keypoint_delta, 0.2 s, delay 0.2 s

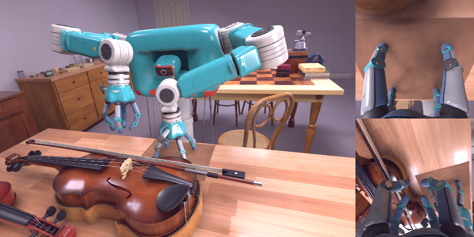R -191 256 548, -8 98 -17, 99 9 8, 38, tips 0 -26 123, 26 0 123, 0 26 123, -26 0 123. L -41 379 565, 0 100 0, -90 0 -45, 126, tips 0 73 124, 73 0 123, 0 -73 123, -72 0 123. Camera 390, -3 41 91, 100 9 0

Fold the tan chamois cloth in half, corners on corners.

R479510544503506535511499502t500500501i500500500m500501500r500500500 L523463505t500500500i500500501m500500500r500500500
